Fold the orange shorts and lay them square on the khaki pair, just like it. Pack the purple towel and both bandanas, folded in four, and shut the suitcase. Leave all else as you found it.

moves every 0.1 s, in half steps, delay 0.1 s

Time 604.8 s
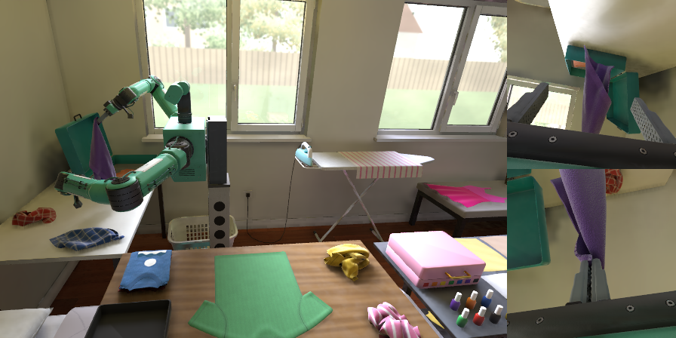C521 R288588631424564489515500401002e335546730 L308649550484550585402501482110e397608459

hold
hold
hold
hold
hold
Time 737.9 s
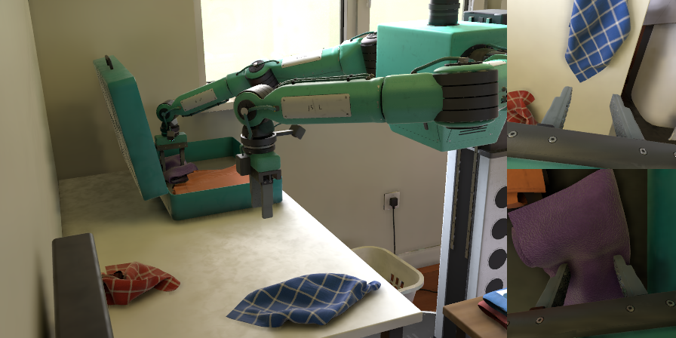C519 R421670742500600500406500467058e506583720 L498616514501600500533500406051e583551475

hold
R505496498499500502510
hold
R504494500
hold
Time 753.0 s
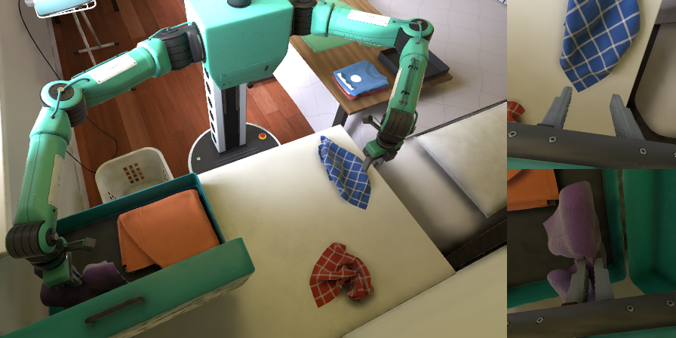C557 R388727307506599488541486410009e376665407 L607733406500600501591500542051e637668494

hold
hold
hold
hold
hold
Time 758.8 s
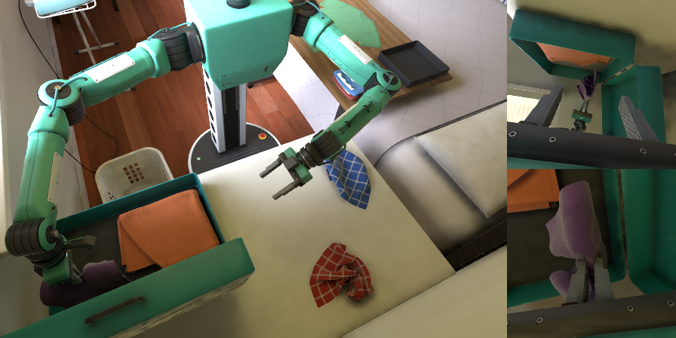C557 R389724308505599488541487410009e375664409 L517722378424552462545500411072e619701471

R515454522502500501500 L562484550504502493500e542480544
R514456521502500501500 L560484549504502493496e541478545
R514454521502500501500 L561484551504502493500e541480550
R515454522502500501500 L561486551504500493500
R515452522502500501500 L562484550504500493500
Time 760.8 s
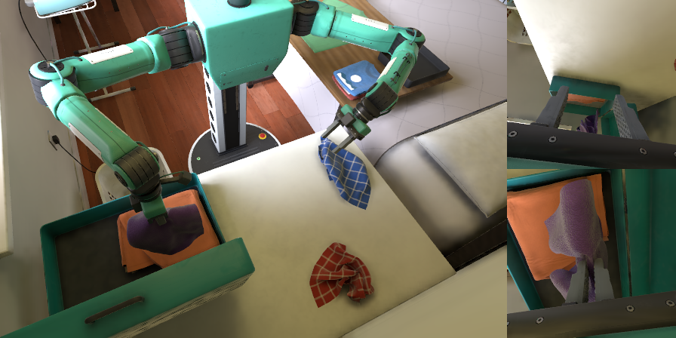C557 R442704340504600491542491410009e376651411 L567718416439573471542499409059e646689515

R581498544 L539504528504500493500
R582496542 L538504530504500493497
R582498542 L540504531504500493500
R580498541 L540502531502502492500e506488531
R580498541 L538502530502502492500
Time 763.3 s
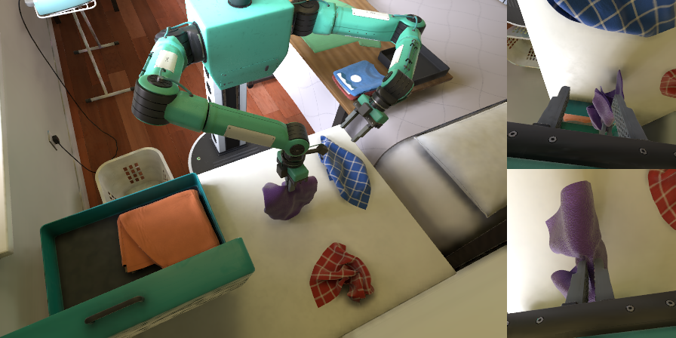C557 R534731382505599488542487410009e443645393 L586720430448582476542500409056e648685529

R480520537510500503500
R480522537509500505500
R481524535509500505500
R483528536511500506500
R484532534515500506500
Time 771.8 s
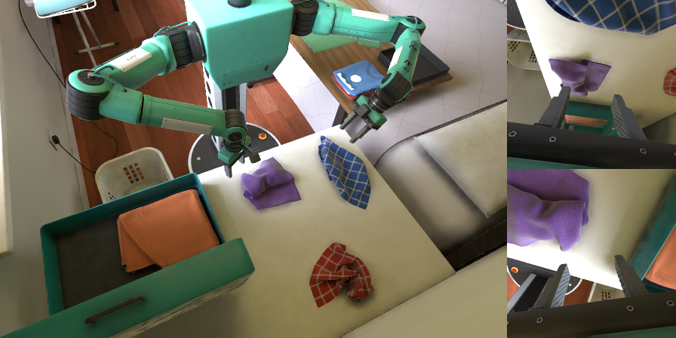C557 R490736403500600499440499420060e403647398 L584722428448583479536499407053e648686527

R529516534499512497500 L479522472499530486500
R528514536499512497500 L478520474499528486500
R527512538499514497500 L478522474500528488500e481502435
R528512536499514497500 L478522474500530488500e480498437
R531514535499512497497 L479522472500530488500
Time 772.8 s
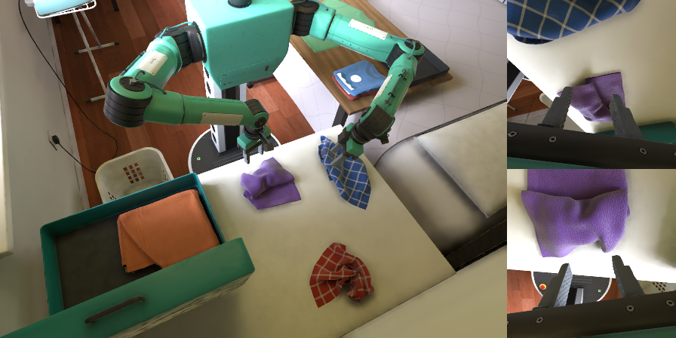C557 R505744420502600497423499436054e427646392 L575734414463593502486496401050e638687495

R531514535499512497500 L479520472499530486500
R529514534499514497500 L480520473499530486500
R527514533498512499500 L478522474500530488500
R524514527498510499500 L475526479498530492500
R520516518498508499500 L469528485495530493500
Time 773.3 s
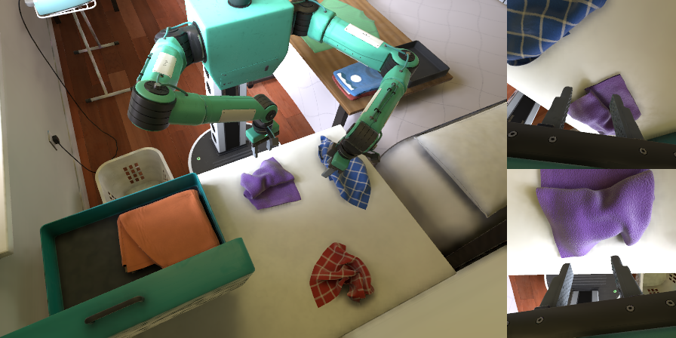C557 R514748429503600494416500446051e441648391 L569741406476596511456500410050e630688481

R516518516498506499500e532510499 L465530490494530494500
R515518515498506499500e531510501 L465530490494530494500e469506469
R516518513498506499500e530510500 L466530491494532494500
R516518513498506499500 L466528488494532494500
R516518513498506499500 L465528490493532496500
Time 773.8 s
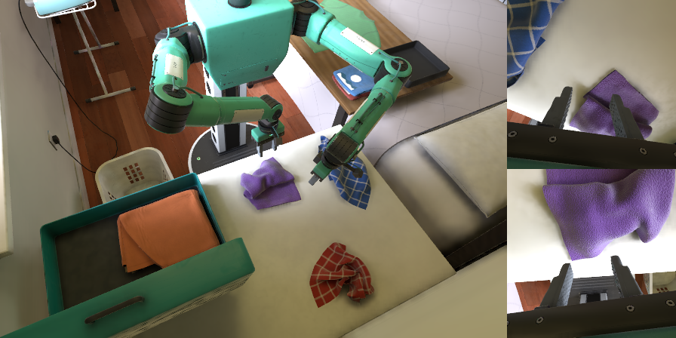C557 R519753433504600493413500451051e450651392 L560749402485598512433499426050e622690472

R516518516498506499500 L466530488493530496500
R516518516498506499500 L466530491494530494500
R517518514499506497500 L466530488494532494500
R516518513499506497500 L466528488494532494500
R514518512498506499500 L467528489496530495500
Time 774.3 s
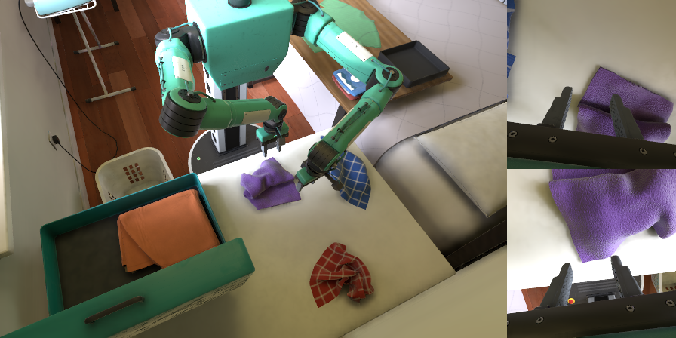C557 R524758436505600491410500456051e458655392 L552757399493599510414499449050e615693465

R509510509 L478516495496518498500
R503502506500502500500 L491504500498506499500
L499498502
hold
hold
hold
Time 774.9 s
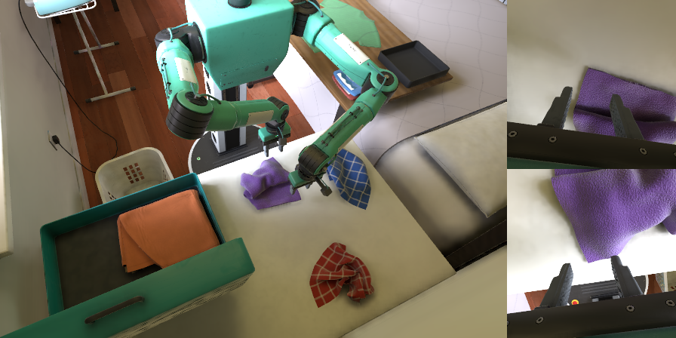C557 R525760438504599491409500459051e462657392 L548761397496599509409500458050e610695462

L501498503
hold
L501498503
hold
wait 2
R500518500 L499518502e495504497
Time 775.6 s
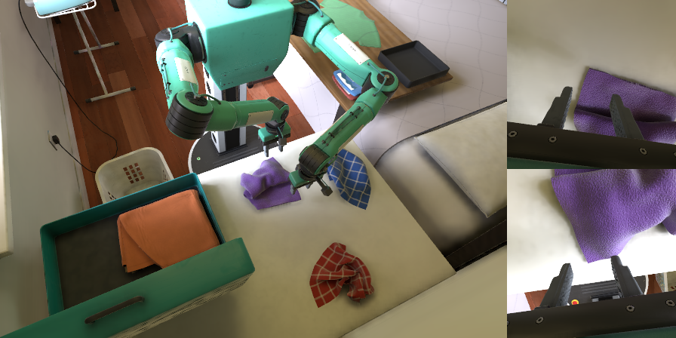C557 R525760438504599491409500459051e462657392 L548761397496599509409500458050e611695462

R502538501 L499536502
R502546501 L499546502
R504544502e518530501 L497544501
R501536503 L499534502
R500526504 L499526502
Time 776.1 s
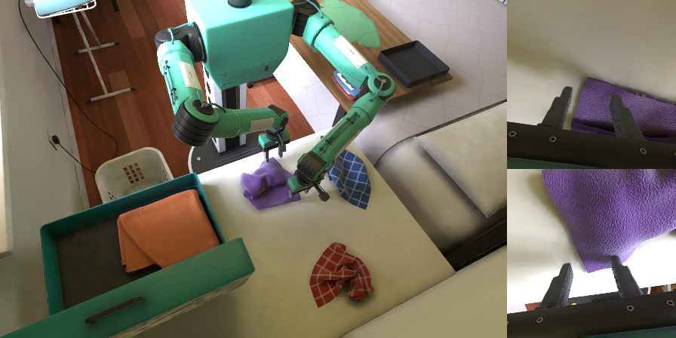C557 R526770438504599491409500458051e465663392 L548770397496599510409500458050e609698462

R499522502 L499522502
R499520502 L499520502
R499512502 L499512502
R499506502
hold
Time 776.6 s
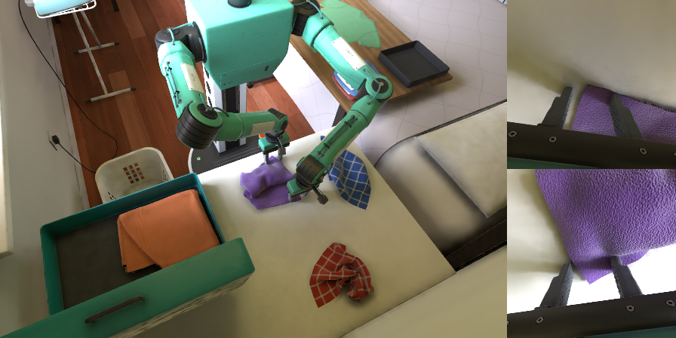C557 R526774438504599490409500459051e467667392 L548775397496599509409500458050e609702462

R497506501500498500493 L499504502500500500493
hold
R499506502501500498500
hold
R501506503501500498497
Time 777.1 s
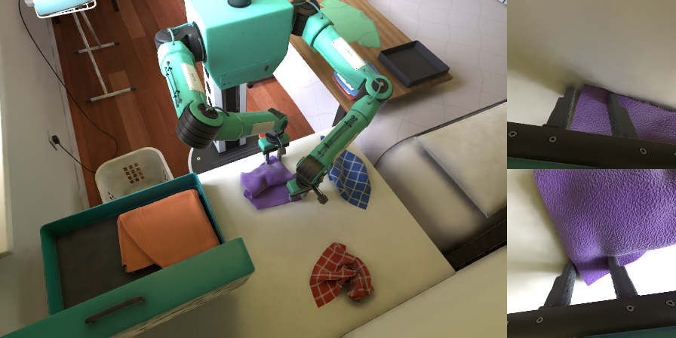C557 R525774438503599490409499458044e467667392 L548775397495600509409499458043e609702462

hold
R501506503502500496494 L501504503503500499494
hold
L501504503501500498500
hold
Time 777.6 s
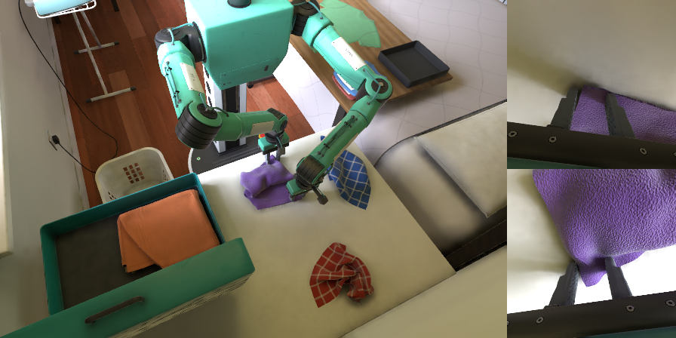C557 R525774438504599490409499458036e467667392 L548775397495599509409499458037e609702462

hold
R501506503503500499493 L504504502501500498490
L504504502501500498490
L504504502501500498504
R503506504501500498500
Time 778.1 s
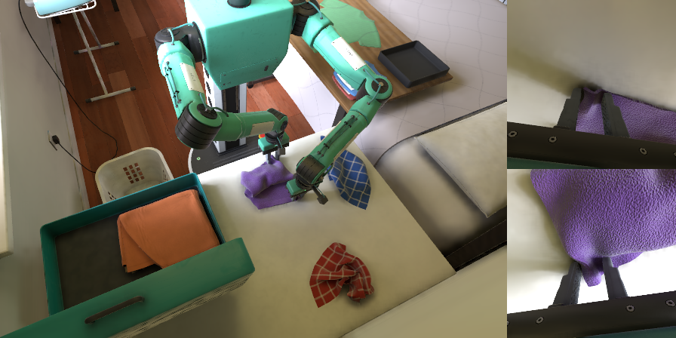C557 R525774438504599490409499458029e467667392 L548775397495599509409499458030e609702462

hold
R501506503501500498494 L501504503501500498490
L501504503501500498490
L501504503501500498490
L503504504501500498504
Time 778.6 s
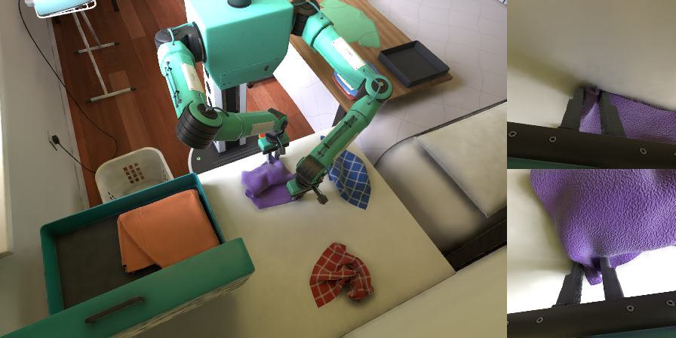C557 R525774438504599490409499458024e467667392 L548775397495599509409499458016e609702462

hold
hold
hold
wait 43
R501506503501500498493 L499504502500500500490
L499504502500500500490
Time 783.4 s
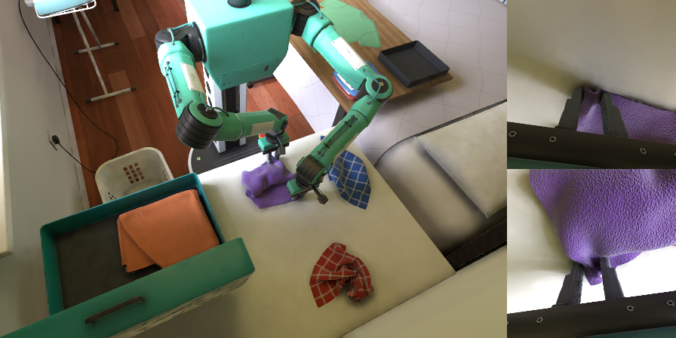C557 R525774438504599490409499458024e467667392 L548775397495599509409500458024e609702462

L502504501501500498503
hold
R501506503501500498494 L501504503502500501492
hold
L501504503501500498491
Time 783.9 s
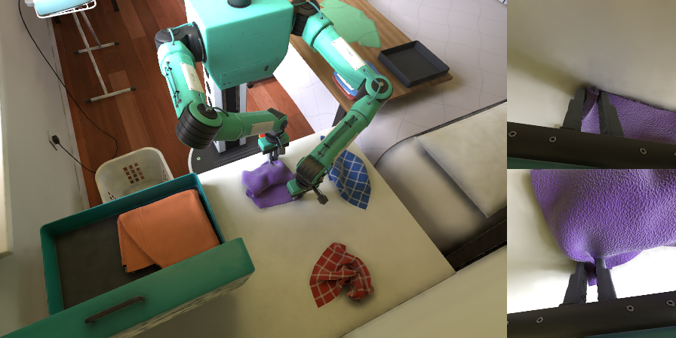C557 R525774438504599490409499459013e467667392 L548775397495599509409499458011e609702462

hold
R502506501503498499495 L504504502501500498497
hold
hold
L501504503
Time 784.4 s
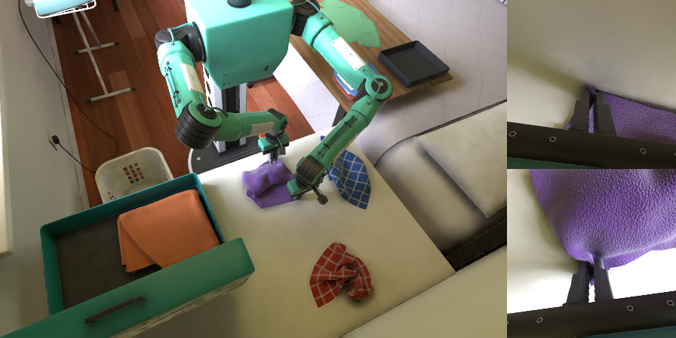C557 R525774438504599490409500458007e466667392 L548775397495599509409500458006e609702462

R501506503500500500497 L501504503500500500497
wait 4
R502506501501500498490
hold
hold
R504480500501502498500 L506476497
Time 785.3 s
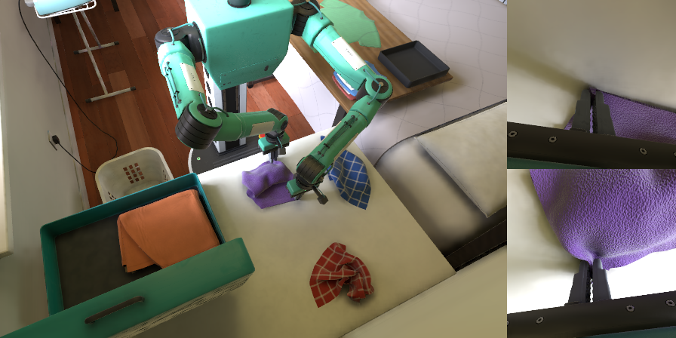C557 R525774438504599490409499458004e467667392 L548775397495599509409499459004e609702462

R508452498e487466500 L510450490501500498500
R508436498e486452504 L511432483
R507430499 L509428484501498498500
R506424501 L509422487e499456490
R507416499501500498500 L510416485501500498500
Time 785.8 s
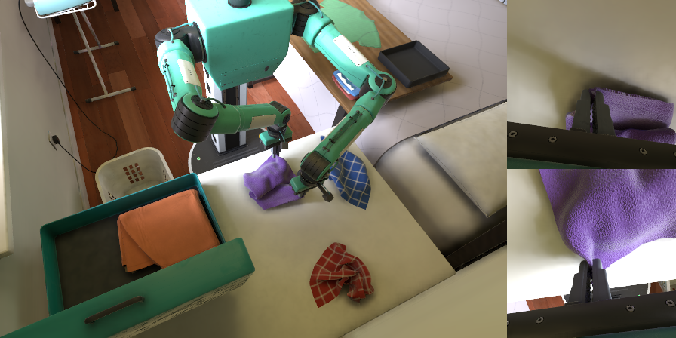C557 R527763437504599491409500458004e464659393 L550763394496599510409500458004e609696461

R507414499 L510412485
R507414499 L511414488
R508414498e477450513 L511412488
R510414499 L512414486
R509414500e486476508 L512414486e492454493
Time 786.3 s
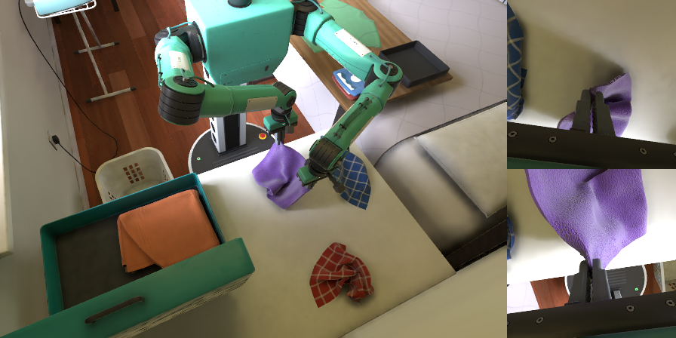C557 R529741436505599491409501458004e458645395 L553741390496599510409501458004e610684460

R507414499e477462513 L510414485e490454492
R505414498 L510412485e488452493
R509414500498500499500 L510416490
R511414504 L516412495502500501500
R517414507496500498500 L519414503
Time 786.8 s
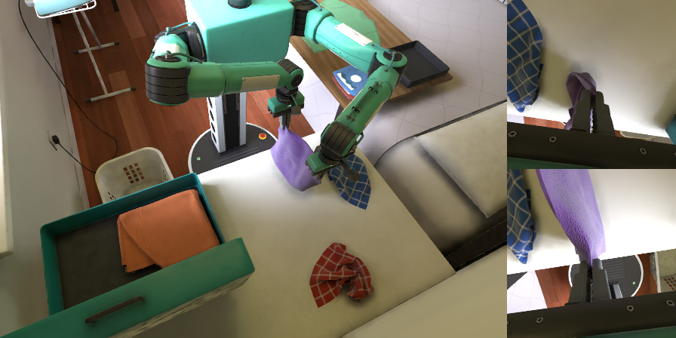C557 R532718436505599491409501458004e452634399 L556718386496599510409501458004e608672459

R518416510495500497500 L519414506504500500500
R518416510 L519414506506500501500e489444503
R518416510496500498500 L519416508e489426508
R518414510495500497500 L519414508504500502500e488418514
R517414511495500497500 L519414508504500500500e481430510
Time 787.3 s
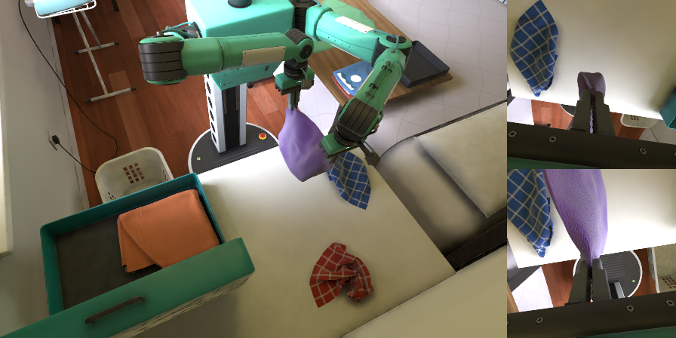C557 R536698437506599488409501458004e451624405 L561698387495599513409501458004e607658461

R518414510495500497500 L519414506506500501500e473432508
R516416509496500498500 L518416505e470432509
R518414510496500498500 L518414505504498502500e468438508
R518414510495500497500 L519412508504498502500e466440509
R515420510495500497500 L519420508504500500500e462454502
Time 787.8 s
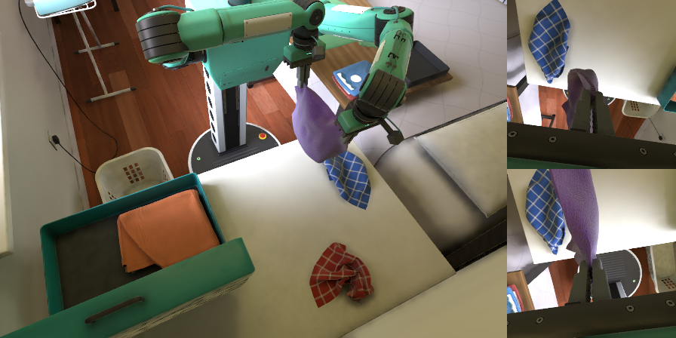C557 R541673439508598484409501458004e452614412 L567673388493598517409501458004e601639464

R510448508 L509448505e472476496
L501482503502500501500e488496493
hold
hold
hold
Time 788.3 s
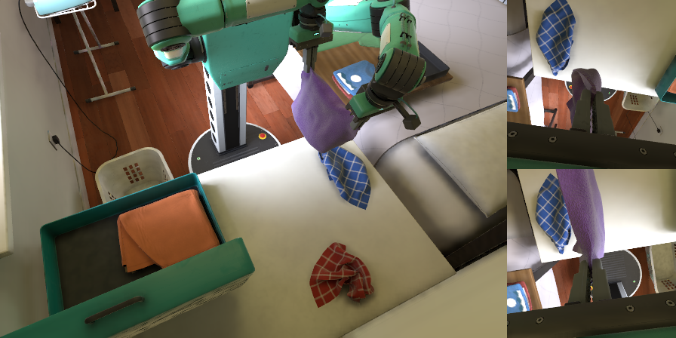C557 R543663441509598482409501458004e453610416 L569662389492598519409500458004e597632465

hold
R497498505
L497498505
hold
hold
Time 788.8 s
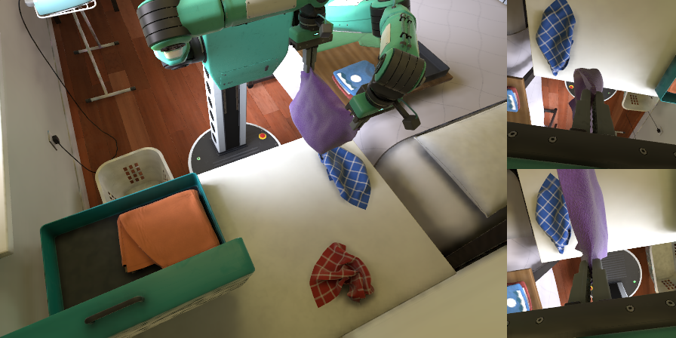C557 R543663441509598482409501458004e452610416 L569662389492598519409500458004e597632465

hold
hold
hold
hold
hold
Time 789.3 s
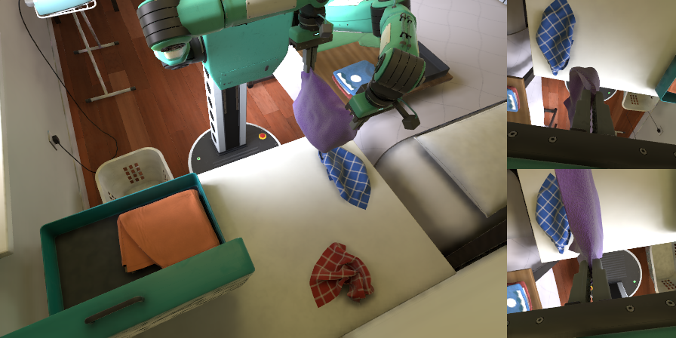C557 R543663441509598482409501458004e452610416 L569662389492598519409500458004e597632465

hold
hold
hold
hold
hold
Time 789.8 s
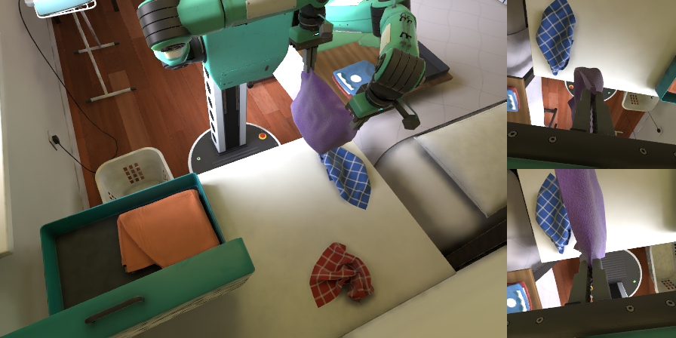C557 R543663441509598482409501458004e452610416 L569662389492598519409500458004e597632465

hold
hold
hold
hold
hold
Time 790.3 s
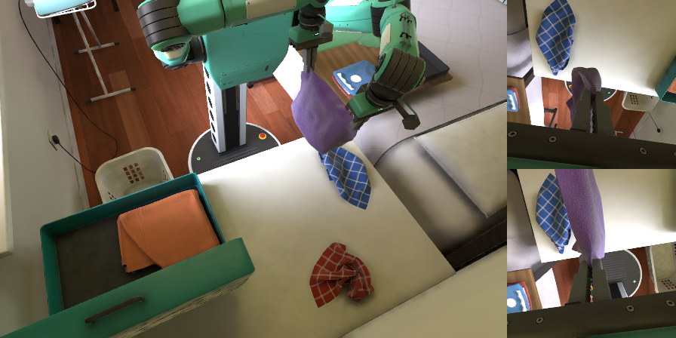C557 R543663441509598482409501458004e452610416 L569662389492598519409500458004e597632465

hold
hold
hold
hold
hold
